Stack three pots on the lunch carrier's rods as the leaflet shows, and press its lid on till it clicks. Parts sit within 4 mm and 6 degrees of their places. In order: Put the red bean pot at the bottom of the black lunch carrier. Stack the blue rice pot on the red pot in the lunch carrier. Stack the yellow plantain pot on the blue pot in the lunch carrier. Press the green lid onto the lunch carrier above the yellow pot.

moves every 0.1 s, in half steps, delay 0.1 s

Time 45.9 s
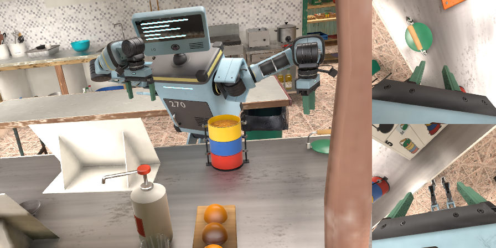C523 R439616583500600500415500552110e387591632 L604637542504600497447499415046e618592619

L576558526503442505500
L564558524502448506500
L551554519502456503500
L534540511501468502500
L518526505501480502500
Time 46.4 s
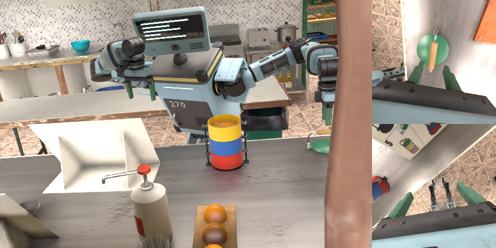C523 R439616583500600500415500552110e387591632 L620651548500600500489500401047e619593625

L507512503
hold
L500500500500500500500
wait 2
L500506500
L501512502
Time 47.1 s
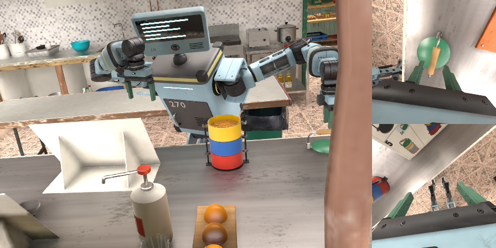C523 R439616583500600500415500552110e387591632 L621653548500600500493500400047e619594625

L501522502
L503532501
L503540501
L500542500
L500544500
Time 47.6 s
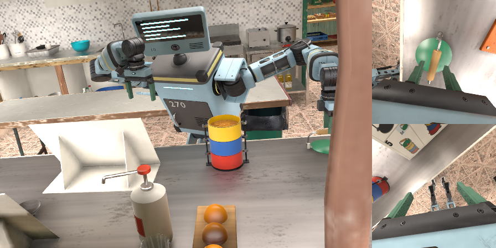C523 R439616583500600500415500552110e387591632 L622661548500600500493500400047e620596625

L500542500499500498500
L500538500
L500532500
L500524500
L500514500
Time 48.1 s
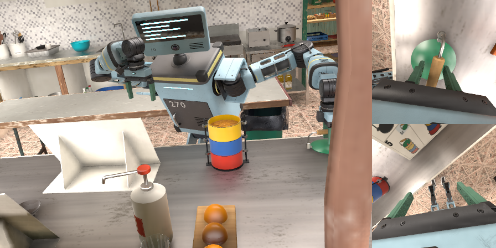C523 R439616583500600500415500552110e387591632 L622671548500600500493500400047e620598624

L500506500
hold
hold
L499500498500500500460
L500500500500500500460
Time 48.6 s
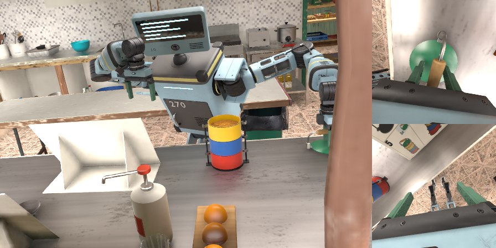C523 R439616583500600500415500552110e387591632 L622673548500600500493500400038e620598623

L500500500500500500460
L500500500500500500469
hold
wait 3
L498488501
L496474501
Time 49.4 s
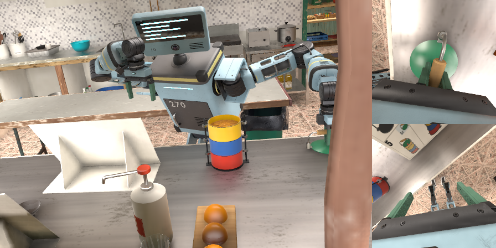C523 R439616583500600500415500552110e387591632 L622672548500600500493500400019e620598623

L490450499
L483430500
L470416498
L457410497
L446410495
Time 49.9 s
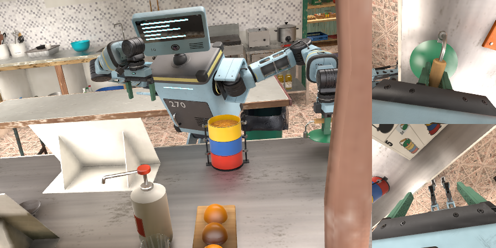C523 R439616583500600500415500552110e387591632 L616655548500600500493500400019e619592625

L438414494
L431422494
L425426493
L421432493
L416436494
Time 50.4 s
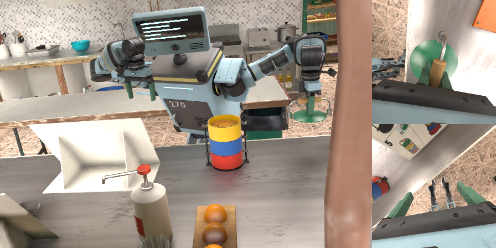C523 R439616583500600500415500552110e387591632 L598633546500600500493500400019e615586620

L412440494
L410446495
L407452495
L405456494
L402460494
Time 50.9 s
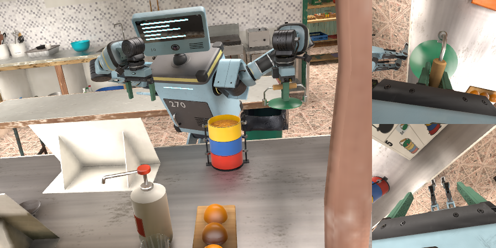C523 R439616583500600500415500552110e387591632 L573618544500600500493500400019e609579609

L399466493
L399472493e446446466
L396480493498498501500
L395488494e442460460
L393496495e448476451
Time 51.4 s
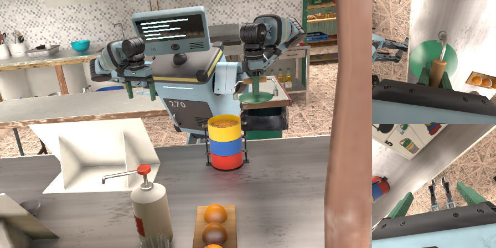C523 R439616583500600500415500552110e387591632 L545610543500600500494500400019e594566599

L397506494e451490441
L400516495e453500438
L413526496e457504447
L430530496e464508454
L456528499e477508470
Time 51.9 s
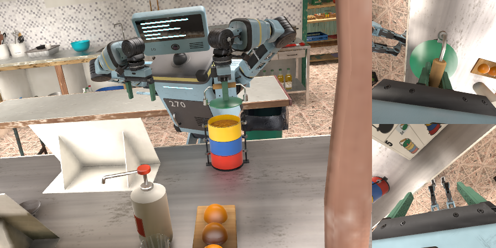C523 R439616583500600500415500552110e387591632 L519614542500600500494500400019e582565584

L476520497
L490510499
L497502499
hold
hold
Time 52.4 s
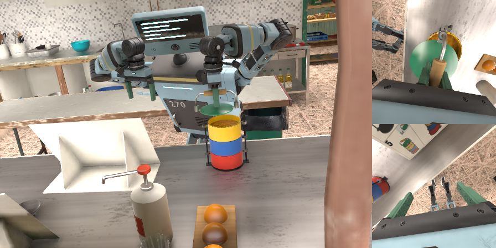C523 R439616583500600500415500552110e387591632 L514618542500600499494499400019e580565582

hold
L507500496
L512502489
L518504483501498502500
L522508478
L520512479
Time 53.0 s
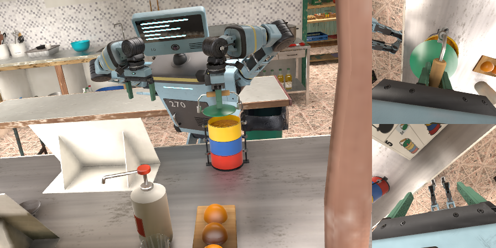C523 R439616583500600500415500552110e387591632 L518619538499600500495500400019e582567581

L516516484
L509520492
L503520498
L500518500
L500514500
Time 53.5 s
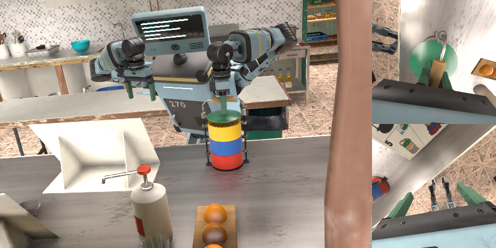C523 R439616583500600500415500552110e387591632 L520624536499600500495500400019e584570580

L500510500
L500504500
L500502500
hold
hold
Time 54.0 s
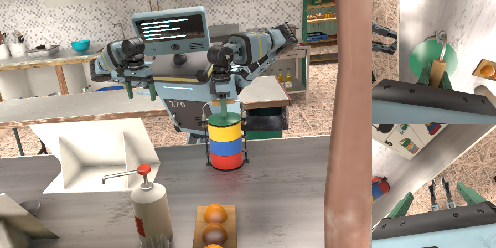C523 R439616583500600500415500552110e387591632 L520626536499600500495500400019e584571580

hold
L500504500
L500510500
L500514500
L500514500
L500516500
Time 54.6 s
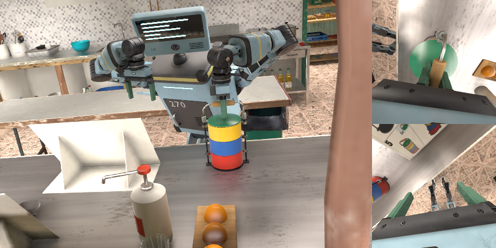C523 R439616583500600500415500552110e387591632 L520628536499600499495499400019e585571579

L500522500
L500524500
L500526500
hold
hold
hold
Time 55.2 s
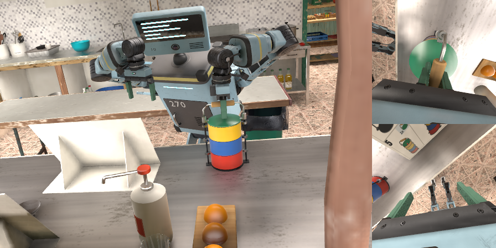C523 R439616584500600500415500552110e387591632 L520628536498600499495499400019e585571579

L502518499
L502510499
L500504500
L500498500
L500496500
L500494500
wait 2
L500498500500500500500
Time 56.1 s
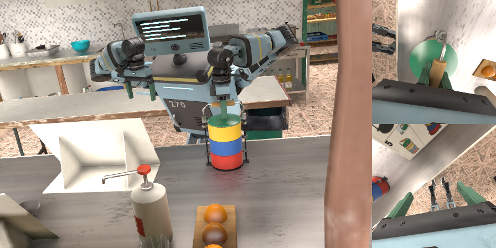C523 R439616583500600500415500552110e387591632 L520628536499600500495499400019e585571579

hold
L500498500
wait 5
L500500500500500500525
hold
hold
hold
hold
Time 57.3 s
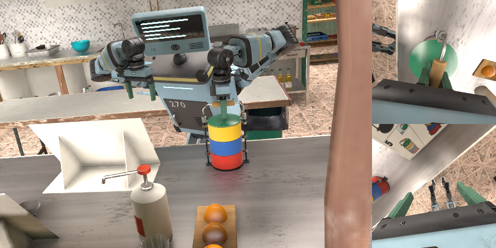C523 R439616583500600500415500552110e387591632 L520628536499600499495499400027e585571579

hold
hold
hold
L500498500
L500484500502500499500
L501466502
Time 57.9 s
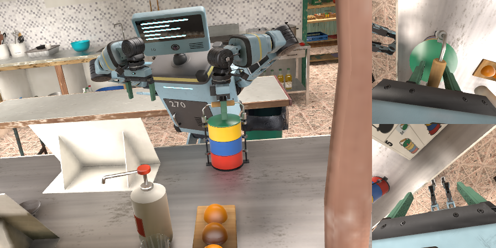C523 R439616583500600500415500552110e387591632 L520627536499600500495500400044e585571579

L501442502
L502424506
L503416519
L507420539
L511438563
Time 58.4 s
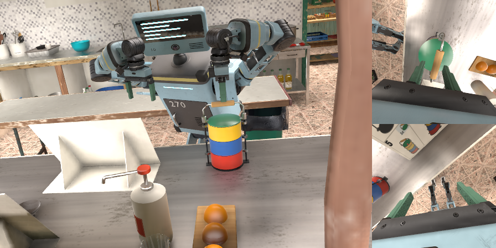C523 R439616583500600500415500552110e387591632 L521605542499600500495500400044e583566585

L513460580
L514486585502498499500
L513502580
L511510560
L507512539
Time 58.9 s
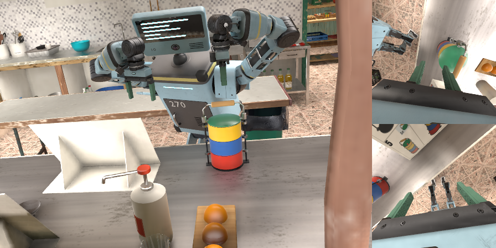C523 R439616583500600500415500552110e387591632 L524603561499600500496500400044e592566594

L503508519
hold
hold
hold
hold
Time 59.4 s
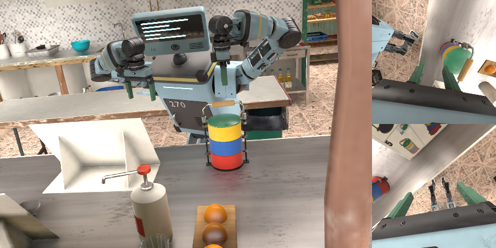C523 R439616583500600500415500552110e387591632 L524604563499600501496501400044e593567594

hold
hold
hold
hold
hold
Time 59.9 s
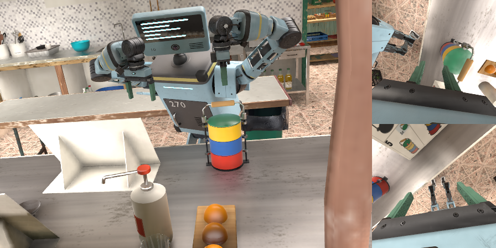C523 R439616583500600500415500552110e387591632 L524604563499600501496501400044e593567594

hold
hold
hold
hold
hold
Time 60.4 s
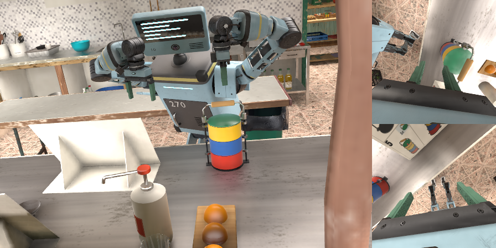C523 R439616583500600500415500552110e387591632 L524604563499600501496501400044e593567594

done
